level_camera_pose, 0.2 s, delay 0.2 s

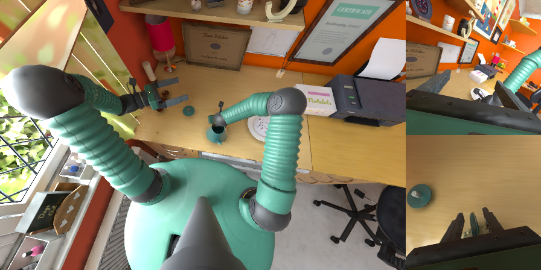R 81 812 435, -6 87 48, 99 0 14, 47. L -98 483 406, 91 8 41, 42 -15 -90, 110. Camera 870, 0 93 36, 100 0 0
R520703359494587548599500514047 L475621352591508541542485410110

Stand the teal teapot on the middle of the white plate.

R520703359494588548599500514000
